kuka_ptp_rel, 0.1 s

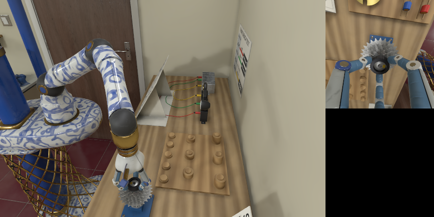R joints 14 56 -54 80 47 67 139, 454 -385 962, 1 0 -100, -85 53 -1, 43, tips 0 -29 145, 25 14 146, -27 14 146. Torso joints 585. Base. Camera 572 -838 1553, -2 84 -55, 100 0 -3

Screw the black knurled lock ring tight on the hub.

GRIP(49.2)
SET_thumb({thumb_x 0.0, thumb_y -2.3, thumb_z 1.2})
SET_index({index_x 1.7, index_y 1.6, index_z -0.5})
